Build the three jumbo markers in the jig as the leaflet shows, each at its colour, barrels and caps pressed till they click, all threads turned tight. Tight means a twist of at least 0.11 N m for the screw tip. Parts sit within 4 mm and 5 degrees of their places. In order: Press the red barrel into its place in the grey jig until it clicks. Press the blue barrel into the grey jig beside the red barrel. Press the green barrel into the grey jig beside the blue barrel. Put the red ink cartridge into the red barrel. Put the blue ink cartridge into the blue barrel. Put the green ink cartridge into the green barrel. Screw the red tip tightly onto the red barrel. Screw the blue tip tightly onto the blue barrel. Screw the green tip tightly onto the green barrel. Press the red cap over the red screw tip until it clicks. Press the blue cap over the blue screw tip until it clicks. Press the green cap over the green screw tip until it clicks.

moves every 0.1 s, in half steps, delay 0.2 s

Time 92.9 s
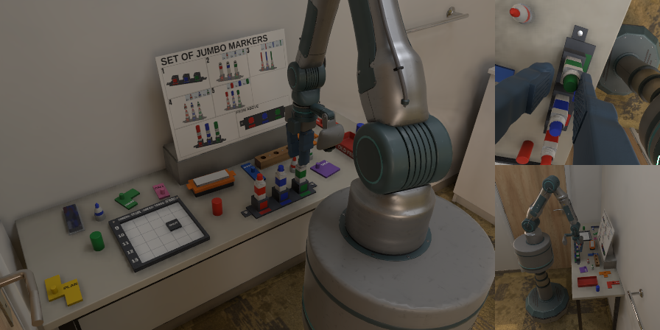C535 R537667498502600498554497416027e549517462

hold
R503488495
R503476495
R503454502502498501500
R501444517502494501513
R500466555502482501500
R498504590502472501500
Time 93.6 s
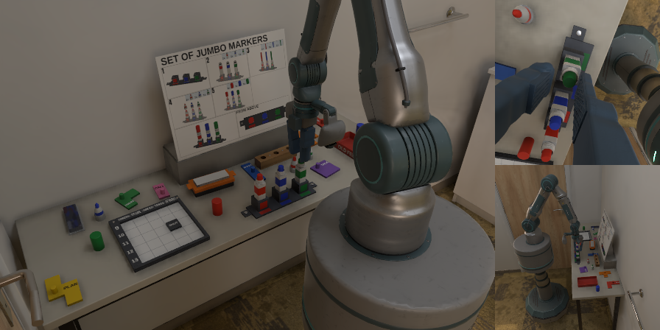C535 R538661499501600498555498417027e552513456

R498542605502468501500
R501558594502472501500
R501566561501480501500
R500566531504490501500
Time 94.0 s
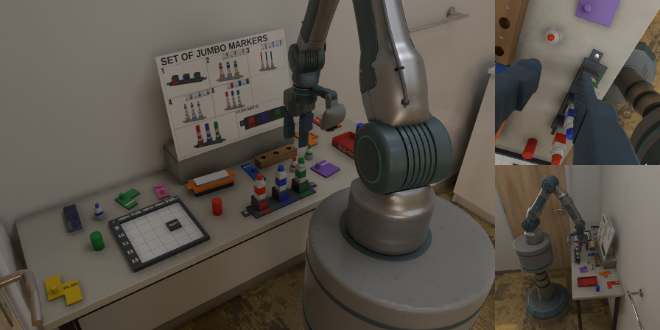C535 R537664516501600499570499428040e551521469

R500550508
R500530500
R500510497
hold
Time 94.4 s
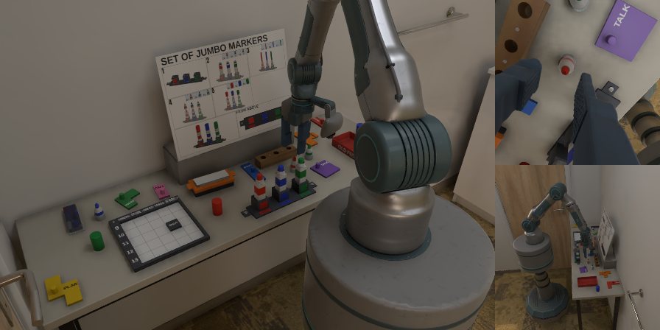C535 R538676523500600500574500433040e550529477

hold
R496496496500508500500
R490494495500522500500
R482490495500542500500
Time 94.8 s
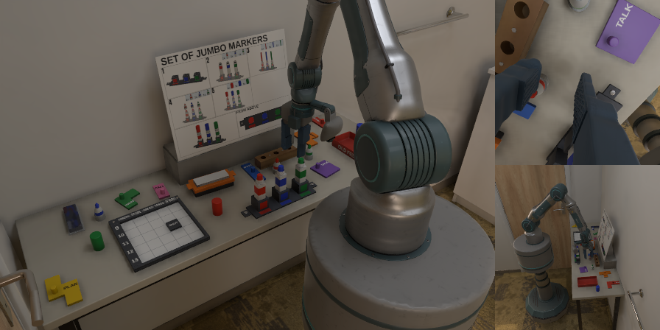C535 R538677523500600500574500433040e549529477

R473486493500560500500
R465484492500578500500
R460482491500588500500
R458482490499594502500
